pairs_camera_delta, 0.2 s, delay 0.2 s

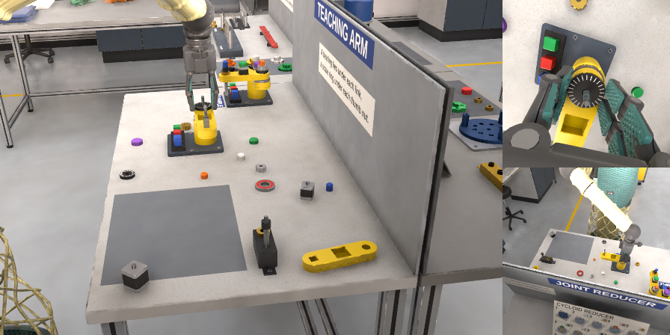R -129 -177 1471, 2 89 46, 99 -9 11, 46. Base. Camera 652, -2 -88 -47

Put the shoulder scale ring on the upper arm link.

position x=+0 y=+1 z=+0 rotation rx=+0.0 ry=+0.1 rz=-0.2 grip=+15 | base forward=+0 left=+0 turn_left=+0.0
